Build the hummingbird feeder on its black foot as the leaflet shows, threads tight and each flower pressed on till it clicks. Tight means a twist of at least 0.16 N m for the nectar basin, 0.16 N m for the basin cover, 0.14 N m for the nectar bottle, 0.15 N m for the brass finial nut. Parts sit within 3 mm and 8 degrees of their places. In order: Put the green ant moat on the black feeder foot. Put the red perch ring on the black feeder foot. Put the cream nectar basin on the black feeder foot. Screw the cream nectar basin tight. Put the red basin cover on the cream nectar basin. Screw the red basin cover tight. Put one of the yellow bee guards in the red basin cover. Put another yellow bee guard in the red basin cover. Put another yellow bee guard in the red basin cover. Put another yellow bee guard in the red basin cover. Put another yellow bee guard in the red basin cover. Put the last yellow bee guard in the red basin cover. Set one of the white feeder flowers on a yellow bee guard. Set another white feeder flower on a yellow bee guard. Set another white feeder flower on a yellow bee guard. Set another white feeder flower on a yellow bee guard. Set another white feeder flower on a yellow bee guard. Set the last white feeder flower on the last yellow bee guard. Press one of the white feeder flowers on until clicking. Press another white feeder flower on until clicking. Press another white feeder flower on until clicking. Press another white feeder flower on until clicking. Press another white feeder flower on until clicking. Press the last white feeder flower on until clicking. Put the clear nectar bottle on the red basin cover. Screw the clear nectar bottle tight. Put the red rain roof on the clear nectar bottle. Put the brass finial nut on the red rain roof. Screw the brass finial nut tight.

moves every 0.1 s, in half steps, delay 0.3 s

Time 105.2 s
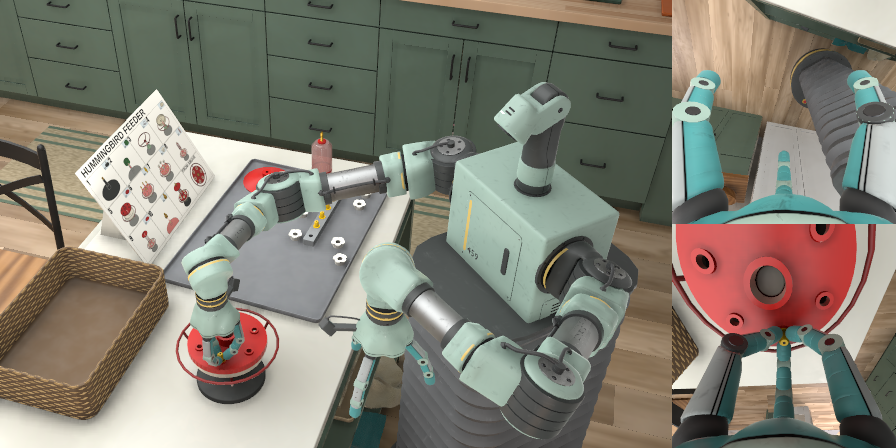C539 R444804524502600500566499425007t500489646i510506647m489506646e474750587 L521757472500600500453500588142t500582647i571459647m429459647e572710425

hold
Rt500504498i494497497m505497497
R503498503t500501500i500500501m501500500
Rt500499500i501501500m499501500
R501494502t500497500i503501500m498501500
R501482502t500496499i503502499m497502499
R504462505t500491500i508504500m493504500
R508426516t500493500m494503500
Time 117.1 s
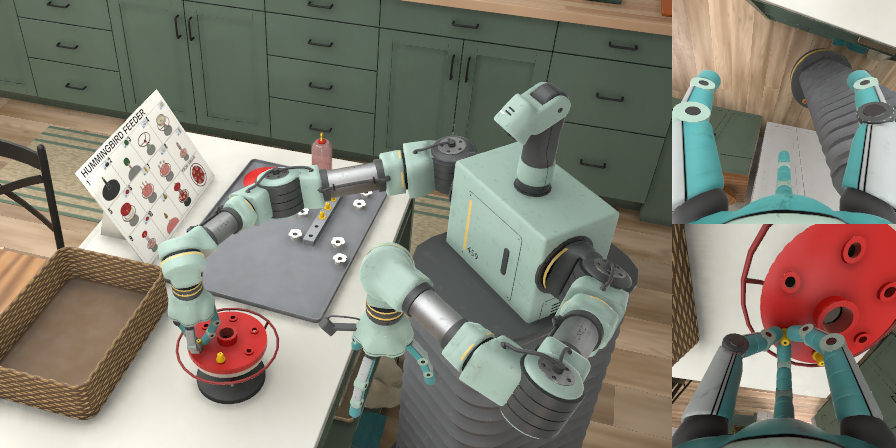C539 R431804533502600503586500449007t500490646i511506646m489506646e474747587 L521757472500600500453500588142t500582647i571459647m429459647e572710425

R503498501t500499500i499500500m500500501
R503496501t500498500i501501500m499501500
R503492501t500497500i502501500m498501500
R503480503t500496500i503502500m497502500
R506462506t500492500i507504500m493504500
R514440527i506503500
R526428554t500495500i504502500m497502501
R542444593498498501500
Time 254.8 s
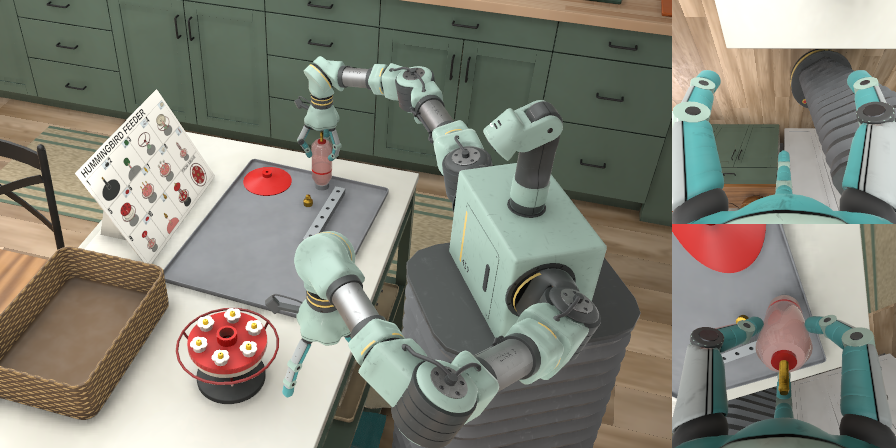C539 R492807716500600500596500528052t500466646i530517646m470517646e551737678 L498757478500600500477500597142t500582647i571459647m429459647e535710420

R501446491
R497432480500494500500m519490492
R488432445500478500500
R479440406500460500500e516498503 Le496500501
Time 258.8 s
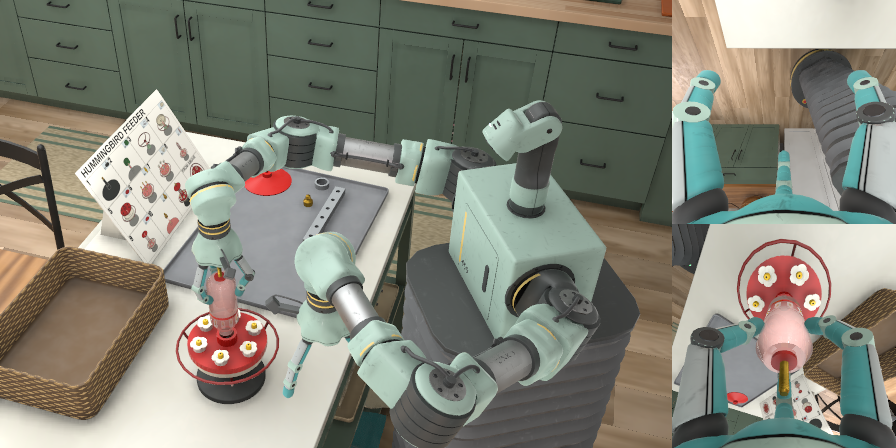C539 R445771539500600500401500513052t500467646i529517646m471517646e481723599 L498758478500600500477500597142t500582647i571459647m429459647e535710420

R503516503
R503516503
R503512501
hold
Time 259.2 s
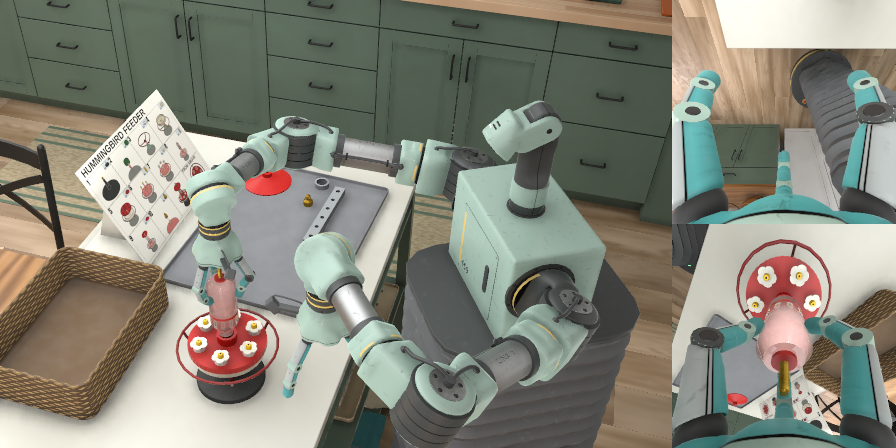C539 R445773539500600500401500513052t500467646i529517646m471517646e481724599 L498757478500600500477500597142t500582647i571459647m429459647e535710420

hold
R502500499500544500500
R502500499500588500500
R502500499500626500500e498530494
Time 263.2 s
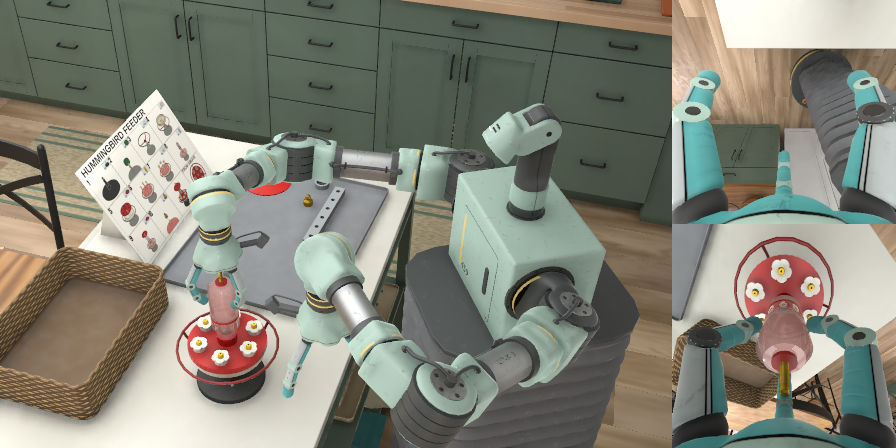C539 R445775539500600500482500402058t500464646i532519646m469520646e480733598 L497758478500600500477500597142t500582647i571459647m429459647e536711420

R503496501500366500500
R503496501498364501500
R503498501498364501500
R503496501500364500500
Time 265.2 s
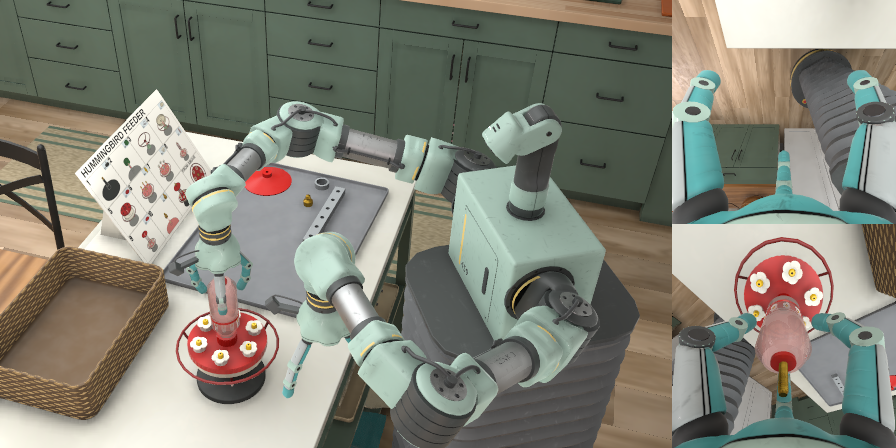C539 R445775539500600500476500597070t500457646i537522646m463522646e483716599 L498758478500600500477500597142t500582647i571459647m429459647e536710420

R503498501500370500500
R503498501500406500500
hold
hold
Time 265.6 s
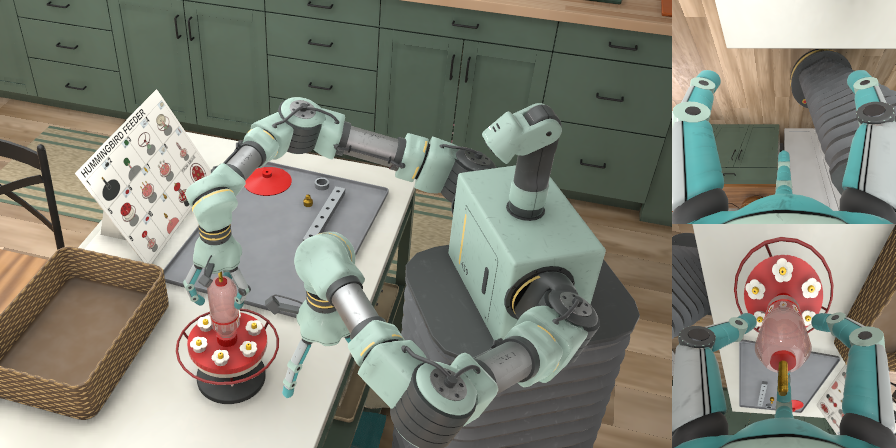C539 R445775539500600500415500552070t500457646i537522646m463522646e483713599 L498757478500600500477500597142t500582647i571459647m429459647e536710420

hold
hold
hold
hold
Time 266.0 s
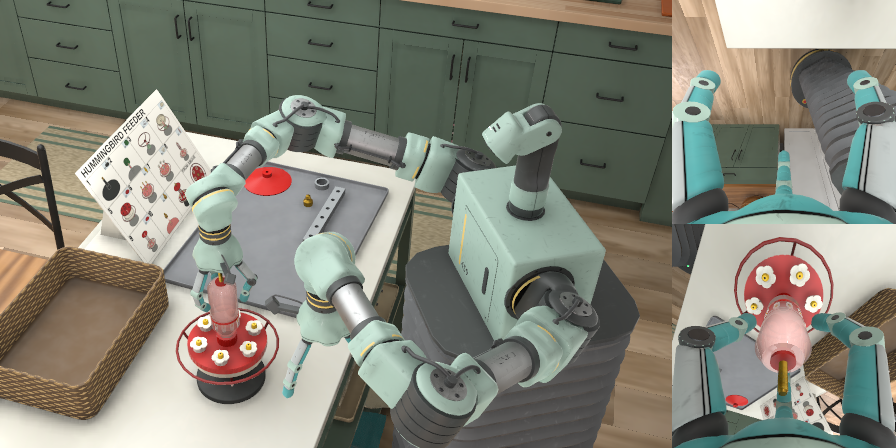C539 R445775539500600500401500514070t500457646i537522646m463522646e484712599 L498757478500600500477500597142t500582647i571459647m429459647e536710420

hold
R503498503
hold
R504498505
R503498503
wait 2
Rt500503500i497498500m503498500
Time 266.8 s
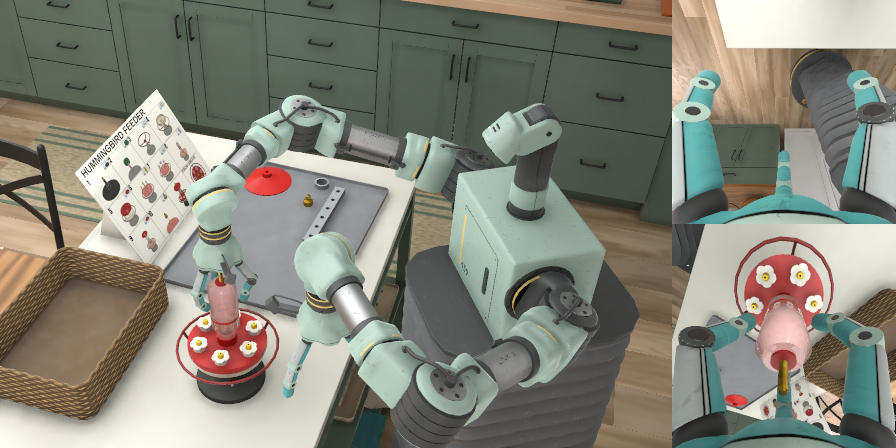C539 R445775539500600500401500514070t500457646i537522646m463522646e484712599 L498757478500600500477500597142t500582647i571459647m429459647e536710420

Rt500511500i491494500m510494500
Rt500504500i495497500m505497500
Ri499499500m501499500
Rt500500501i500499500m501499500
Rt500507499i492495498m508495498
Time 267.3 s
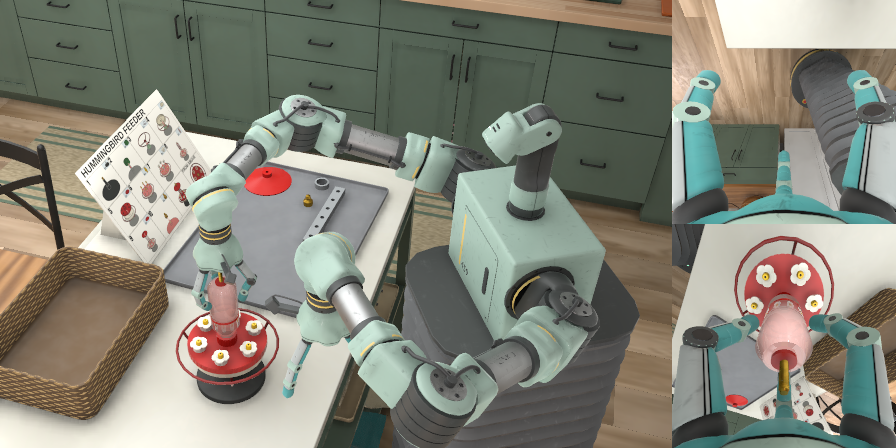C539 R445775539500600500401500514059t500463646i533519646m468519646e484712599 L498758478500600500477500597142t500582647i571459647m429459647e536710420

Rt500514497i484491495m516491495
Rt500516495i480489493m519489493
R503498501500506500500e497514497
R503498501500544500500
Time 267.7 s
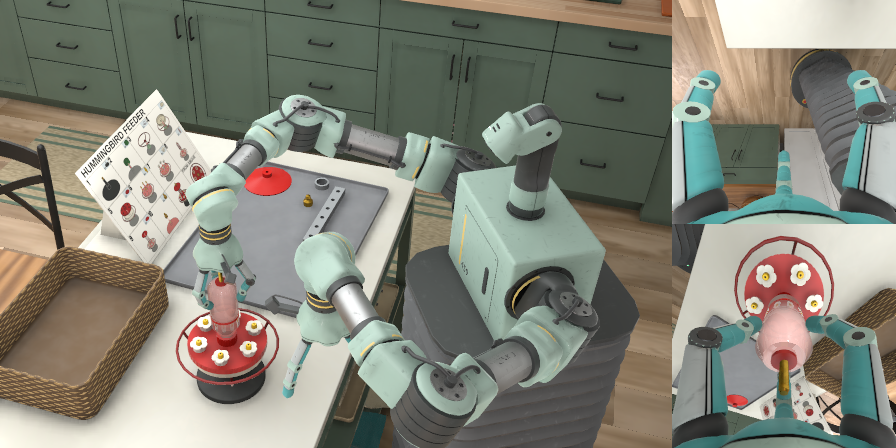C539 R445775539500600500401500514054t500464646i531517646m471517646e484712599 L498758478500600500477500597142t500582647i571459647m429459647e536710420

R503500501500586500500
R503500501500620500500
R503500501500634500500
R503500501500640500500
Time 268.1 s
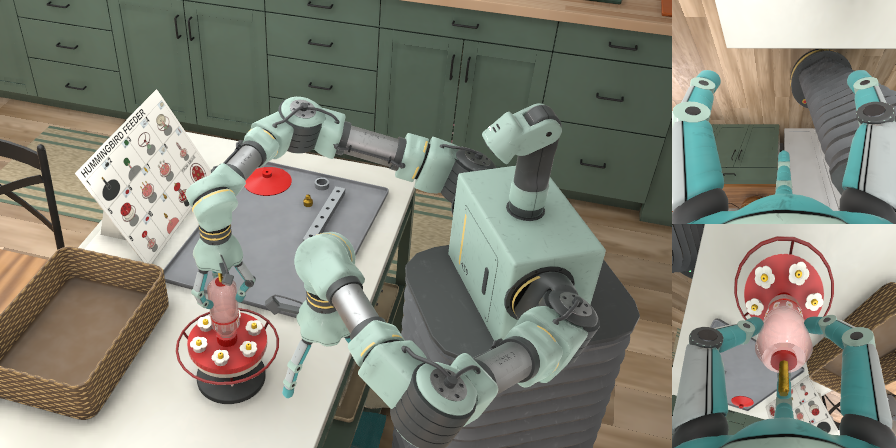C539 R445775539500600500403500525052t500465646i530517646m471516646e483713599 L498758478500600500477500597142t500582647i571459647m429459647e536711420

R503500501500640500500
R503500501500640500500
R501500502500640500500
R501500502500640500500
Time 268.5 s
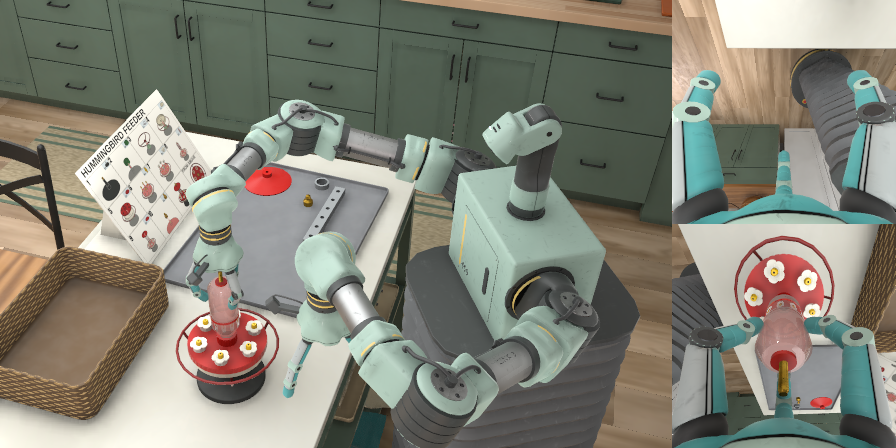C539 R446775539500600500446500584052t500465646i530517646m471516646e483715599 L498757478500600500477500597142t500582647i571459647m429459647e536711420

R501500502500642500500
R501500502501640502500
R501500502501640502500e494526496
R501500502500640500500
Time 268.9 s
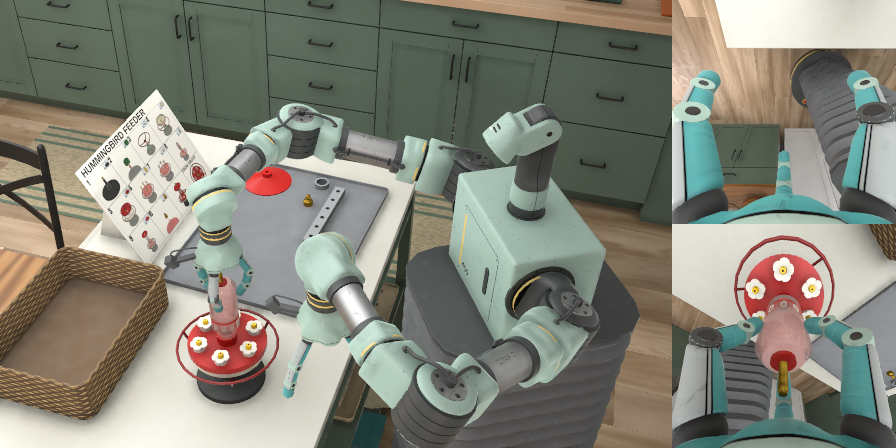C539 R446776539500600500522500598052t500465646i529517646m471516646e482717600 L498757478500600500477500597142t500582647i571459647m429459647e536711420

R501500504500642500500
R501500504500642500500
R501500504500640500500i483489493m518490493
R501500504500640500500
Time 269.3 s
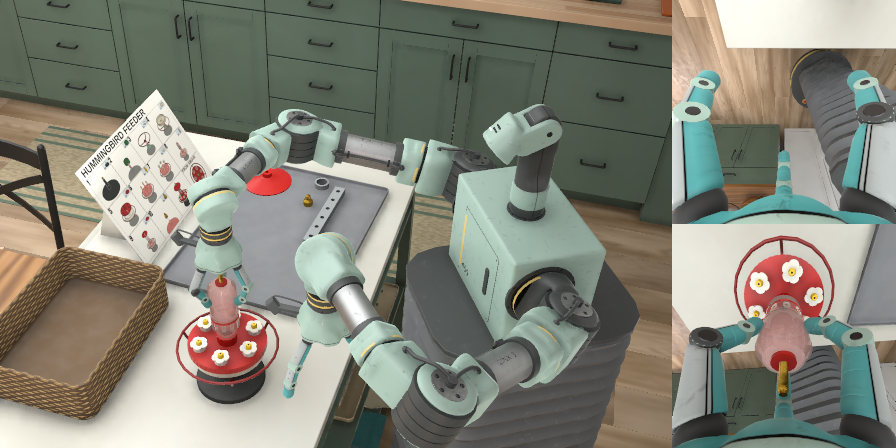C539 R446776539500600500585500553052t500466646i529517646m471516646e482721600 L498758478500600500477500597142t500582647i571459647m429459647e536711420

R501500504500640500500
R501500504500640500500
R501500504500640500500e495532491
R501500504500640500500
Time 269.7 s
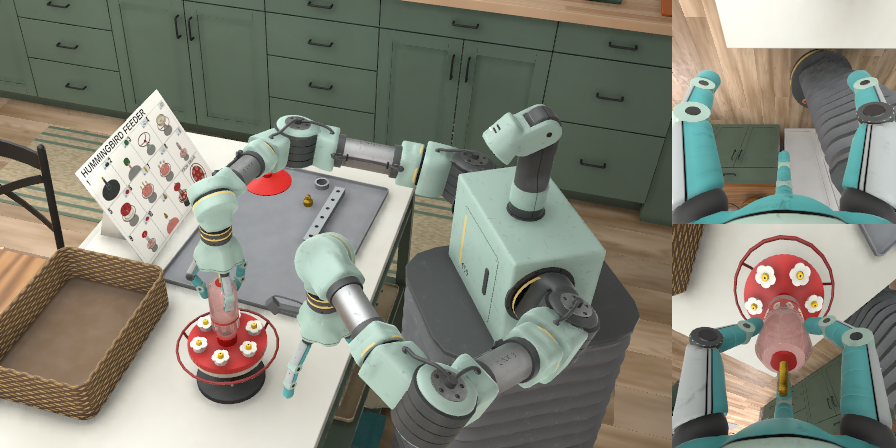C539 R446776539500600500597500476052t500466646i529517646m471516646e481724600 L498758478500600500477500597142t500582647i571459647m429459647e536711420

R502500506500642500500
R501500504500642500500
R503500503499634498500
R503500503499596498500
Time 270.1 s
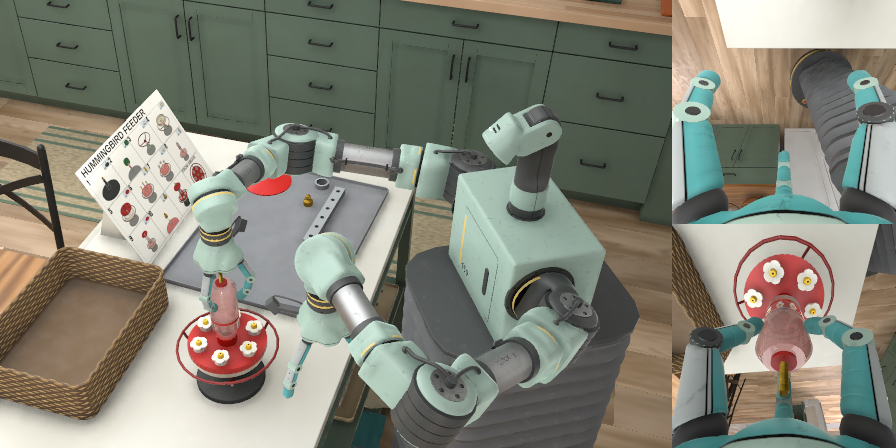C539 R445776539500600500551500414052t500466646i529517646m471517646e481728600 L498757478500600500477500597142t500582647i571459647m429459647e536711420

hold
R503500503500520500500
hold
hold
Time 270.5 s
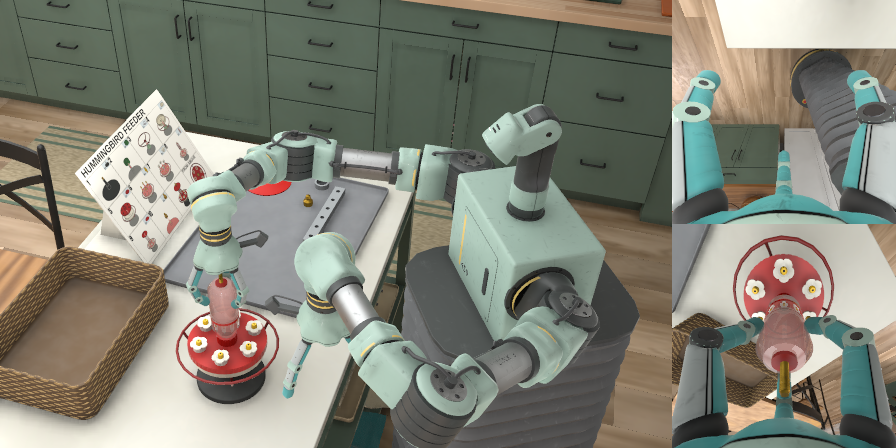C539 R445776539500600499485499401052t500466646i530517646m471517646e480732599 L498758478500600500477500597142t500582647i571459647m429459647e536711420

hold
Rt500507498i491494497m509494497
R503498503t500499500i499500500m501500500
R503496503t500498500i501501500m499501500
R503496503500496500500t500497500i502501500m498501500
R503496501500488500500t500496500i503501500m497501500
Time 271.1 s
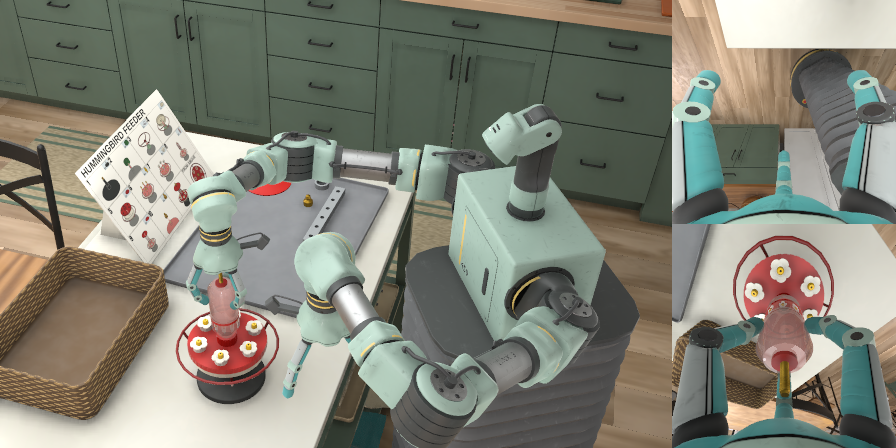C539 R445776539500600499480499402052t500466646i530518646m471517646e480733599 L498758478500600500477500597142t500582647i571459647m429459647e536711420

R503498501500472500500t500494500i506503500m493503500
R502498499500436500500t500494500
R504498499500402500500
R502496499500376500500t500498501
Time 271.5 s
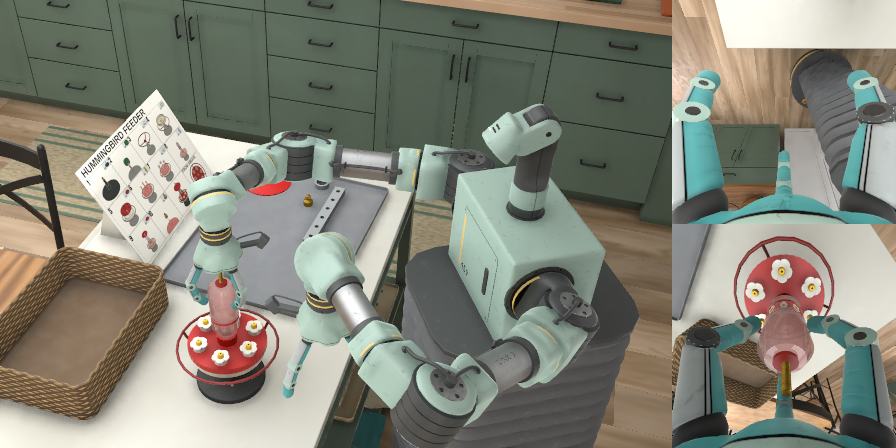C539 R445776539500600500483500401059t500462646i533519646m468519646e480733599 L498758478500600500477500597142t500582647i571459647m429459647e536711420

R503498501500368500500
R503496501501364502500
R503498501501364502500e501486496
R504496501500362500500
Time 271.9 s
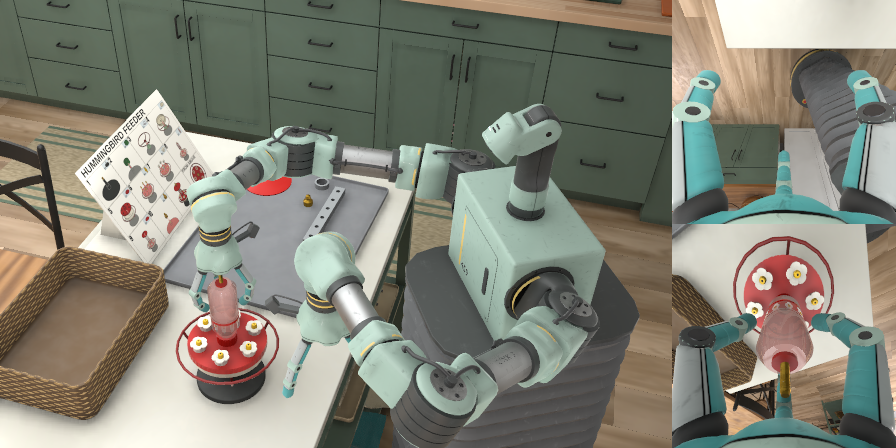C539 R445776539500600500536500407070t500457646i537522646m463521646e480730599 L498757478500600500477500597142t500582647i571459647m429459647e536711420

R503498501500362500500
R503498501500362500500
R503498501498364501500
R503496501500364500500
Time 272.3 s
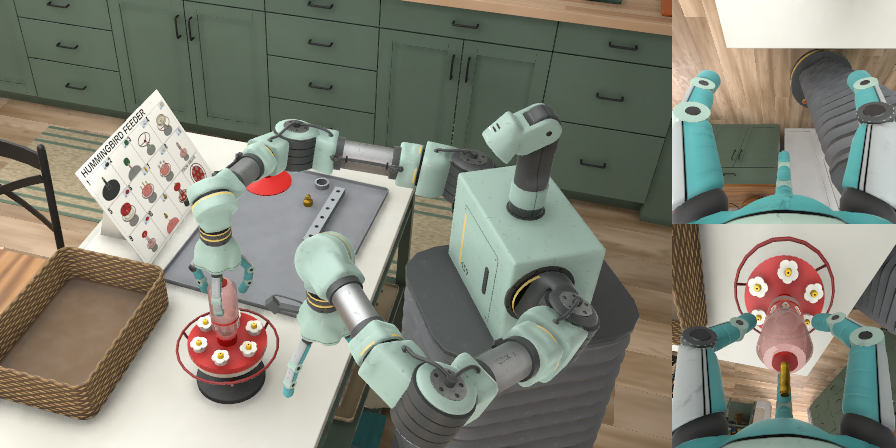C539 R445776539500600500591500459070t500457647i537522646m463521646e481726600 L498757478500600500477500597142t500582647i571459647m429459647e536710420

R503498501500364500500
R503496501500362500500
R503498501500362500500
R503496501498362501500
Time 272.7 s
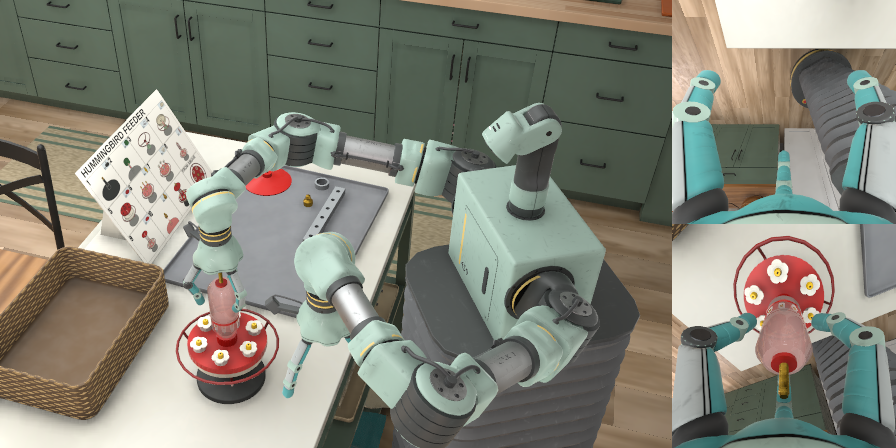C539 R445776539500600500594500535070t500457647i537522646m463521646e481722600 L498758478500600500477500597142t500582647i571459647m429459647e536710420

R503498501498364501500
R503498501498364501500
R503496501500364500500
R504496501501362502500
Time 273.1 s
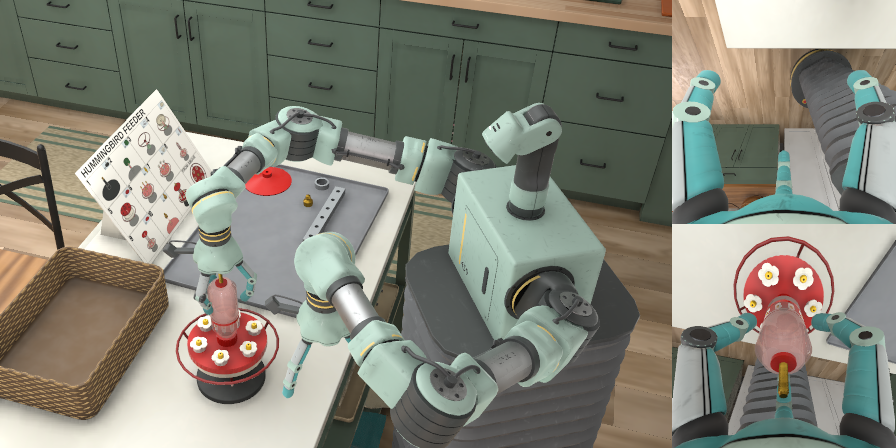C539 R445776539500600500542500591070t500457647i537522646m463521646e482719600 L498758478500600500477500597142t500582647i571459647m429459647e536710420

R503496501501362502500
R503498501500362500500e502496493
R503498501500364500500
R503498501500364500500
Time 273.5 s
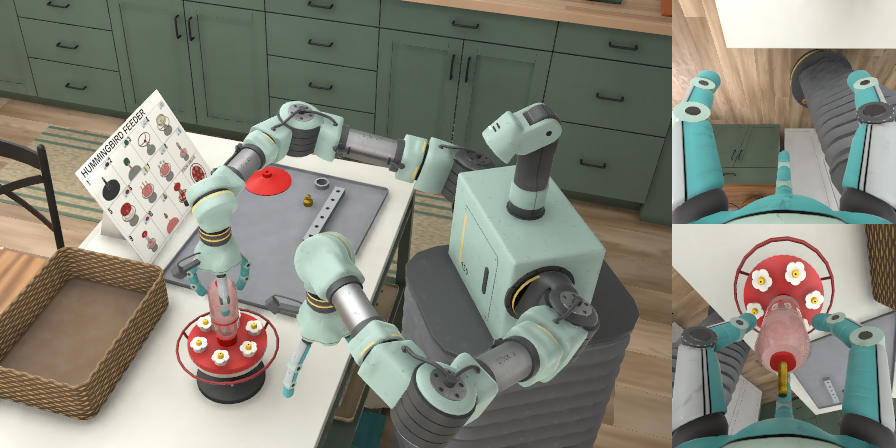C539 R445776539500600500467500594070t500457647i537522646m463521646e483716599 L498757478500600500477500597142t500582647i571459647m429459647e536710420

R503496501500370500500
R503496501500406500500
R503498501500448500500
hold
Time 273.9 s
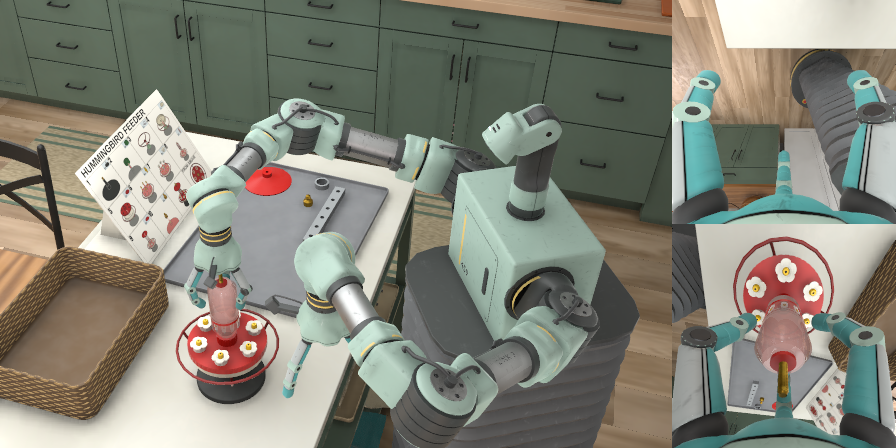C539 R445776539500600500410500544070t500457647i537522646m463521646e483714599 L497758478500600500477500597142t500582647i571459647m429459647e536711420

hold
hold
hold
Rt500509500i493496501m507496501
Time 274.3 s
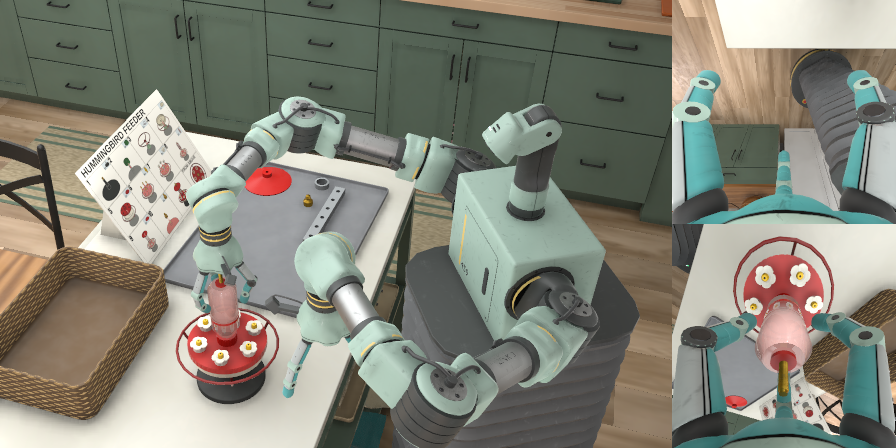C539 R445776539500600500401500513070t500457647i537522646m463521646e483713599 L498757478500600500477500597142t500582647i571459647m429459647e536711420

Rt500502499i498499500m502499500
Rt500508499i491495499m509495499
Rt500506500i496497500m504498500
Rt500504500m504498500
Rt500499500i501500501m500500501
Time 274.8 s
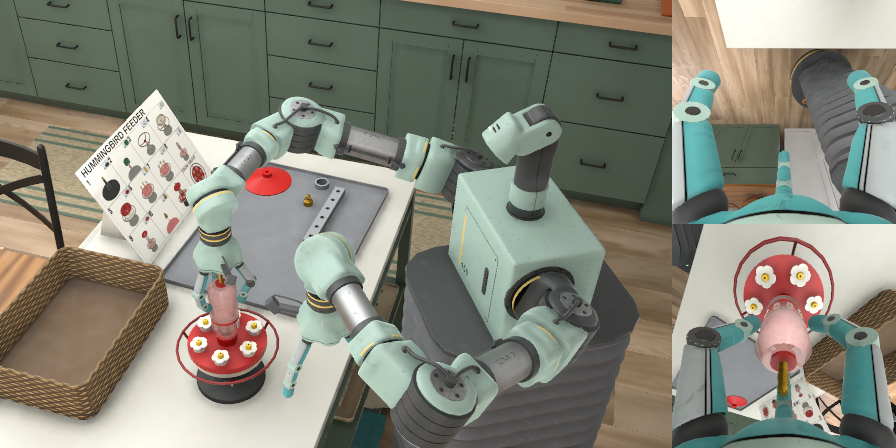C539 R445776539500600500401500513062t500461647i534520646m466520646e483713599 L498757478500600500477500597142t500582647i571459647m429459647e536711420

Rt500505498i493496498m507496498
Rt500512496i486491495m514491495
Rt500517495i480489492m519489492
Rm518489493
R503498501500522500500i482490493
R503498501500566500500
R503500501500606500500
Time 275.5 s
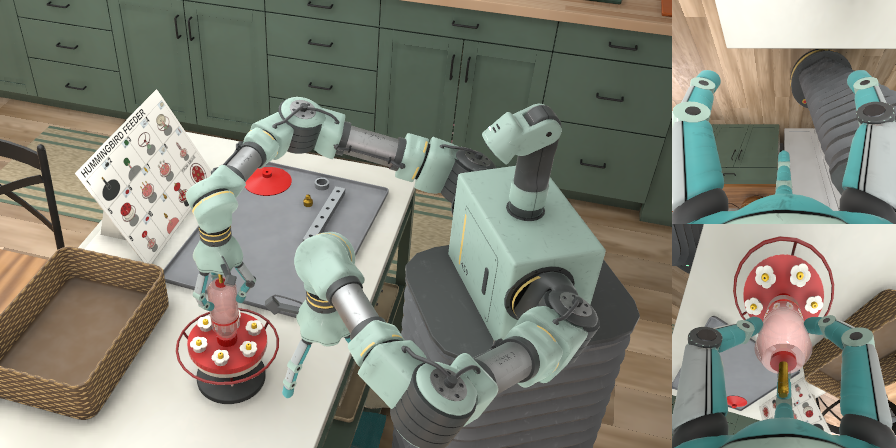C539 R445776539500600500401500513052t500465646i529517646m471517646e483713599 L497758478500600500477500597142t500582647i571459647m429459647e536711420

R503500501500630500500
R503500501500638500500
R503500501500640500500
R503500501500640500500
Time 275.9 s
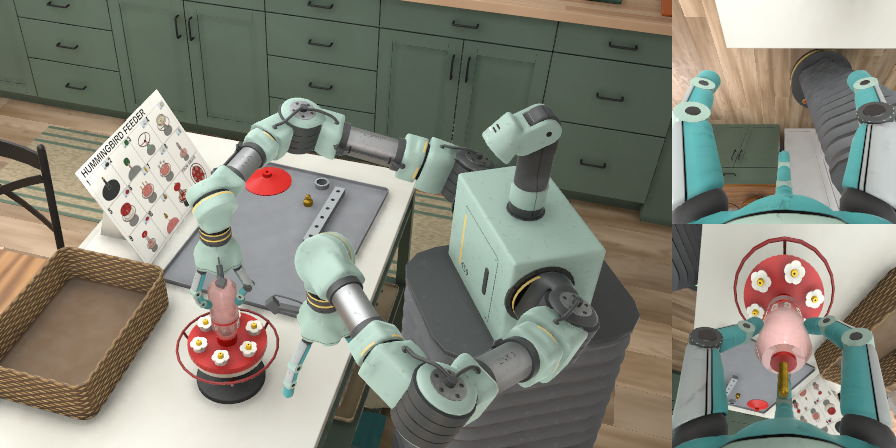C539 R445776539500600500408500540052t500466646i529517646m471517646e483714599 L498757478500600500477500597142t500582647i571459647m429459647e536711420

R503500501501640502500e495522498
R503500501500640500500
R503500501500640500500
R501500502500640500500
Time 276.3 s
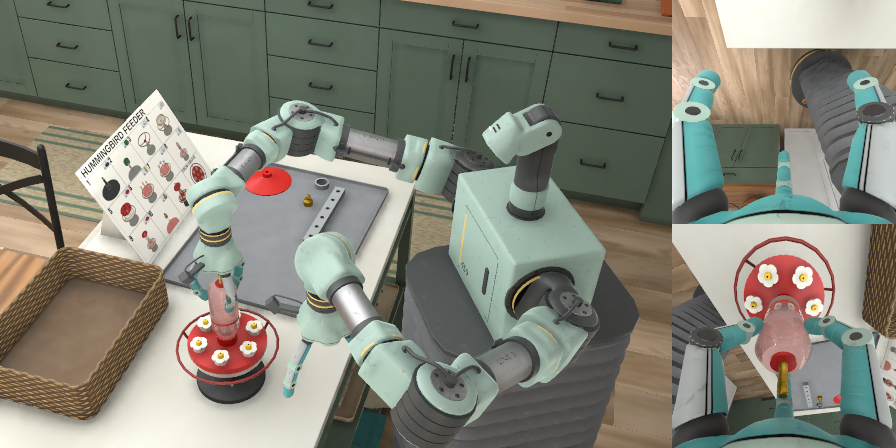C539 R445776539500600500463500593051t500466646i529517646m471517646e483716599 L498757478500600500477500597142t500582647i571459647m429459647e536711420

R503500501500640500500
R501500502500640500500
R501500502500640500500e494526494
R501500502500640500500
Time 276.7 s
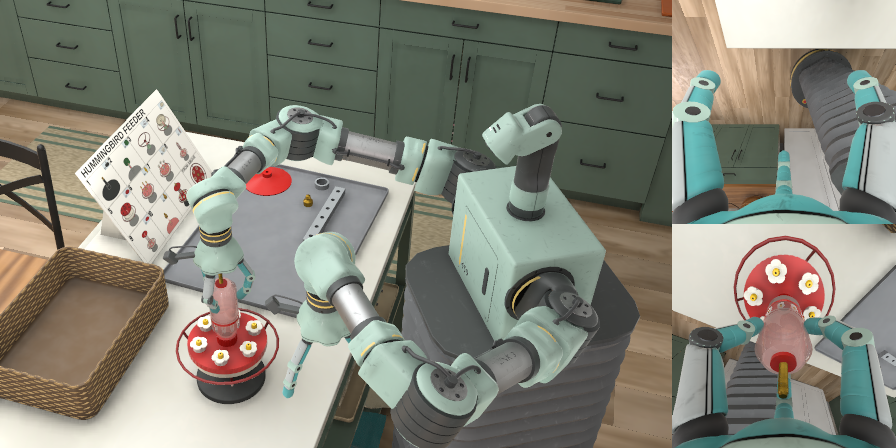C539 R446777539500600500541500591051t500466646i529517646m471517646e482719600 L498757478500600500477500597142t500582647i571459647m429459647e536711420

R501500502500642500500
R503500501500642500500
R503500501500640500500
R501500502500640500500
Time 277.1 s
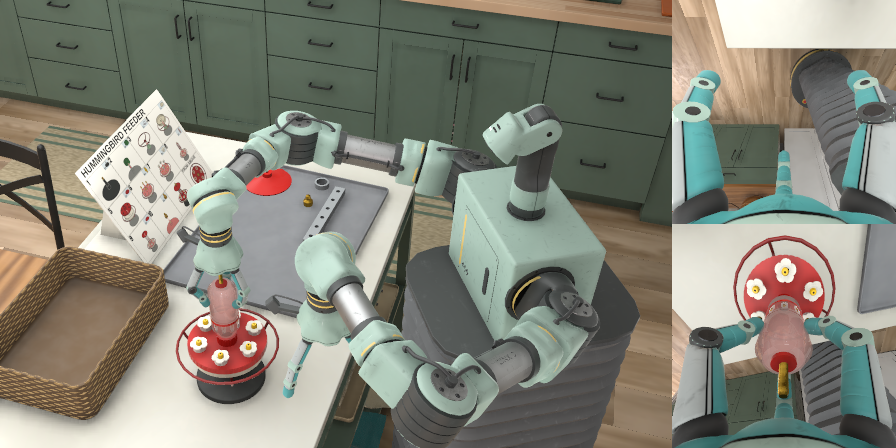C539 R445777539500600500594500535051t500466646i529517646m471517646e482722600 L498757478500600500477500597142t500582647i571459647m429459647e536710420

R501500502499640498500
R501500502499640498500i483488493m517487493e493532488
R503500501500640500500
R503500501500640500500
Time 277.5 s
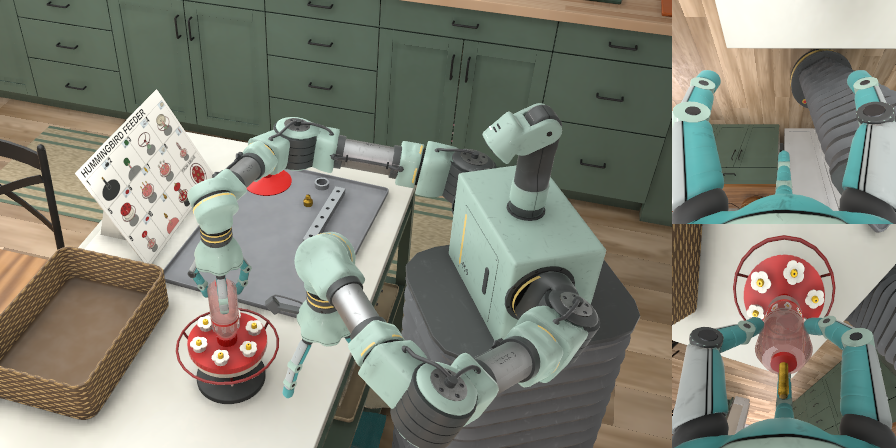C539 R445777539500600500591500457051t500466646i529517646m471517646e481726600 L498758478500600500477500597142t500582647i571459647m429459647e536711420

R503500501500640500500
R501500502500618500500
R501500502500574500500
R503500501500534500500
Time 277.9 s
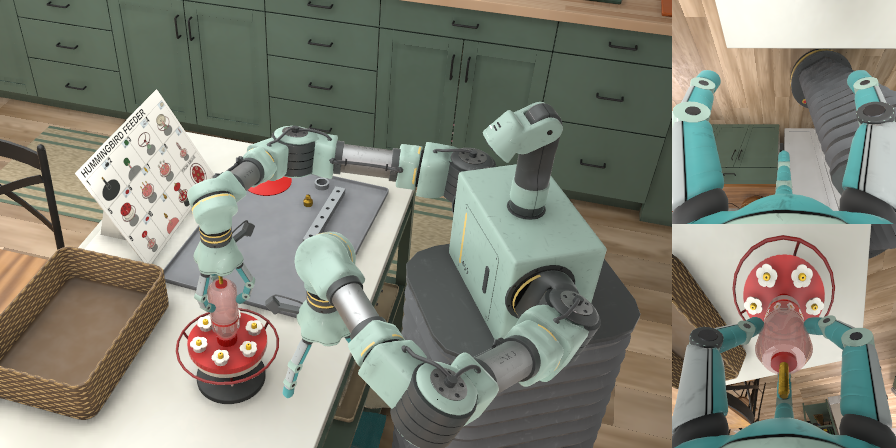C539 R445777539500600500533500406051t500466646i529517646m471517646e480730600 L498757478500600500477500597142t500582647i571459647m429459647e535710420

hold
hold
hold
R503498501t500511497i487492495m513490495
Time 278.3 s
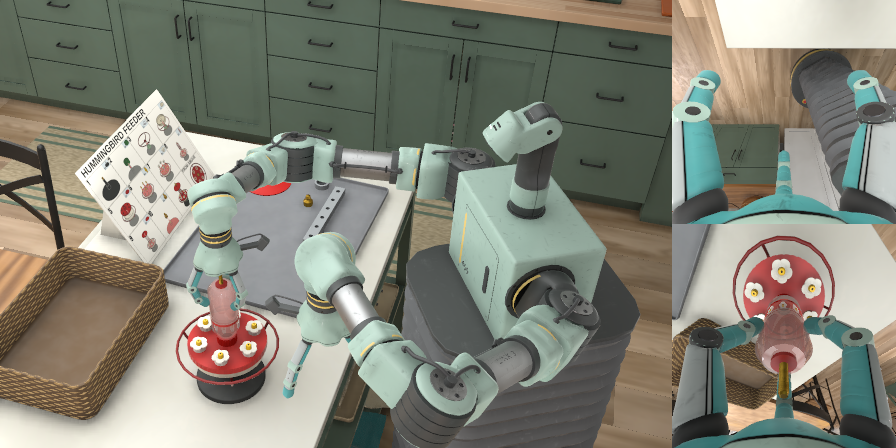C539 R445777539500600500482500402051t500466646i529517646m471517646e480733599 L498758478500600500477500597142t500582647i571459647m429459647e535710420

Rt500504499i495497499m504497499
R501496502t500499500i501500500m499500500
R503496503500498500500t500498500i502501500m498501500
R503496503500488500500t500497500i503501500m497502500
R503496503500472500500t500496500i503502500m497502500
R503496501500438500500t500494500i506503500m494503500
R503496501500402500500
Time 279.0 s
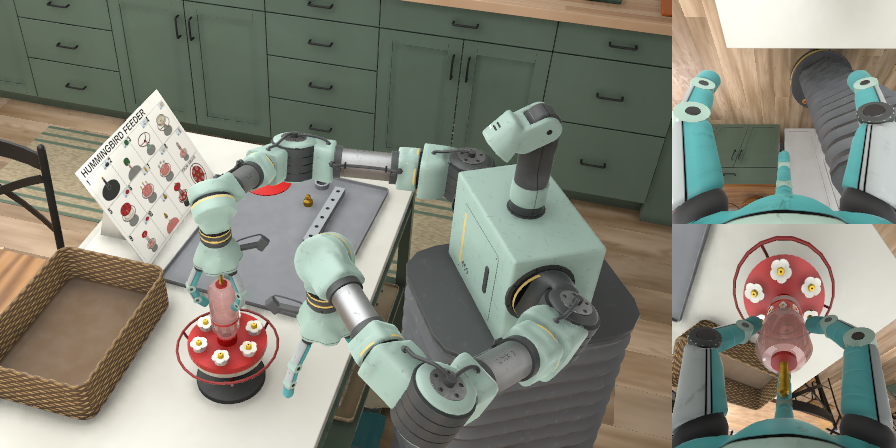C539 R445777539500600500481500402056t500464646i531518646m469518646e480733599 L498758478500600500477500597142t500582647i571459647m429459647e535710420

R502496499500378500500
R503496501500366500500
R503498501500364500500i501501501m498501501
R503498501498364501500e501484496
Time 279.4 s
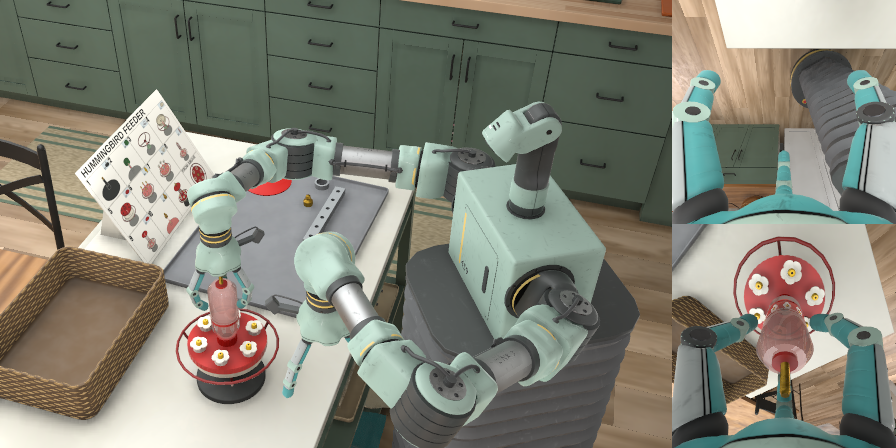C539 R445777539500600500518500402067t500458646i536521646m464521646e480731599 L498758478500600500477500597142t500582647i571459647m429459647e535710420

R503498501500364500500t500499500
R503498501500364500500
R503496501500362500500
R504496501500362500500
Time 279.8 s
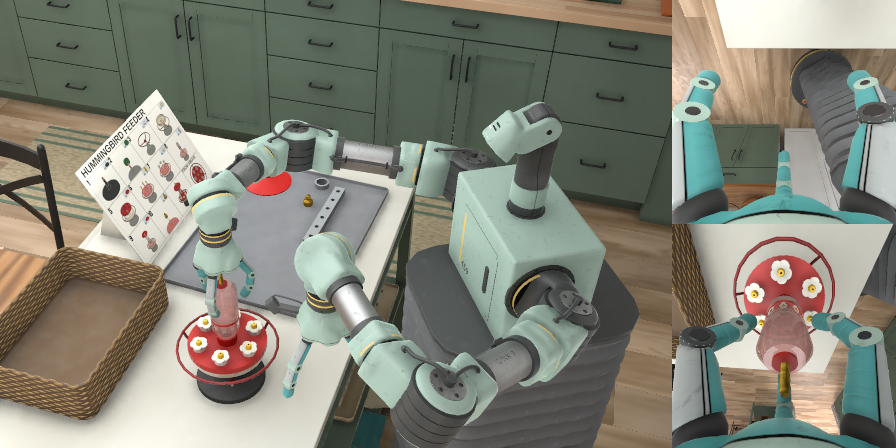C539 R445777539500600500581500442071t500457646i538522647m462522647e481727600 L498758478500600500477500597142t500582647i571459647m429459647e536710420

R504496501500362500500
R503498501500362500500
R503498501498364501500
R503498501500364500500
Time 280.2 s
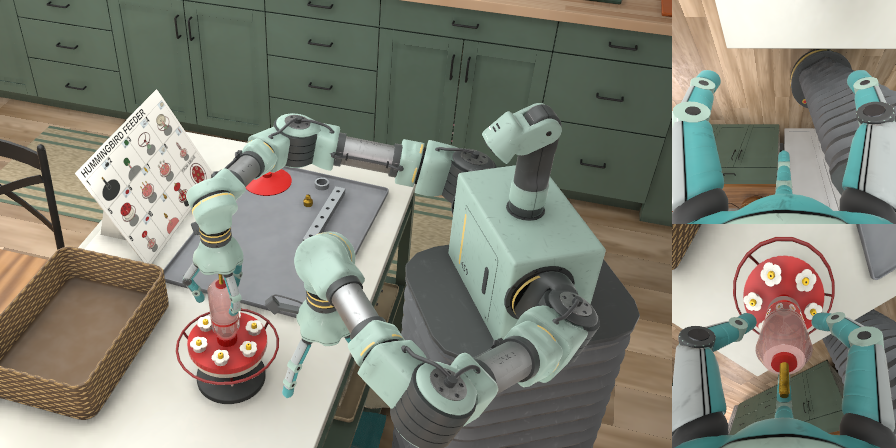C539 R445777539500600500599500516071t500457646i538522647m462522647e481723600 L498757478500600500477500597142t500582647i571459647m429459647e536710420

R503496501500364500500
R503496501500362500500e501492491
R503496501500362500500
R503498501500362500500
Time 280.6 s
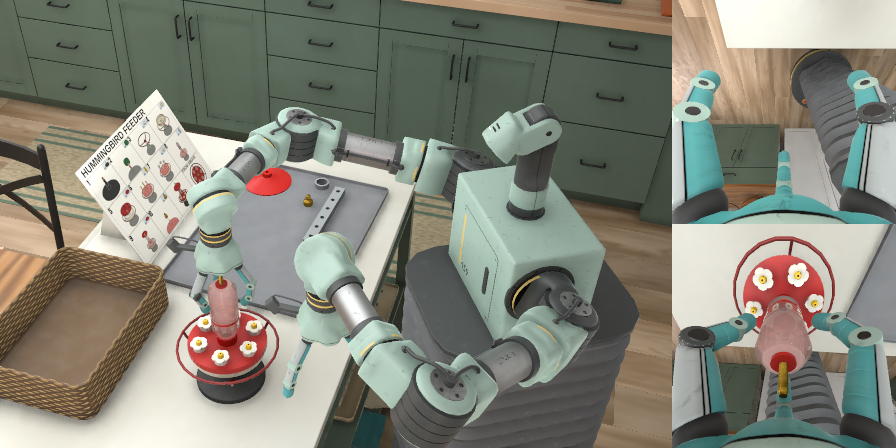C539 R445777539500600500559500581071t500457646i538522647m462522647e482720600 L498757478500600500477500597142t500582647i571459647m429459647e536710420

R503498501500364500500
R503498501500364500500
R503498501500364500500
R503496501500362500500
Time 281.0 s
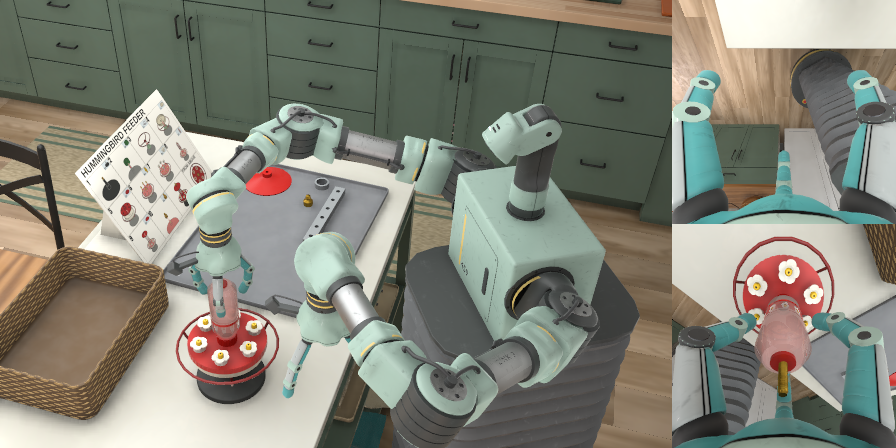C539 R445777539500600500485500599071t500457646i538522647m462522647e482717600 L498758478500600500477500597142t500582647i571459647m429459647e536711420

R503498501500362500500
R503496501500370500500
R503498501500406500500
hold
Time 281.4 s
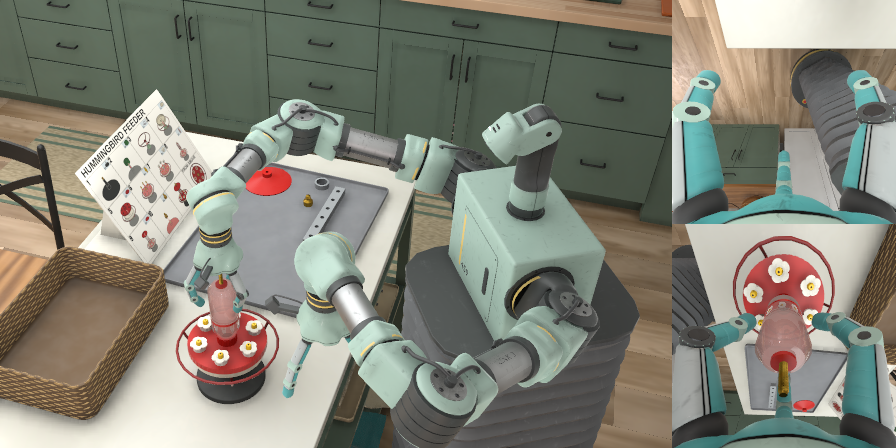C539 R445777539500600500420500560071t500457646i538522647m462522647e483715599 L498757478500600500477500597142t500582647i571459647m429459647e536711420

hold
hold
hold
hold
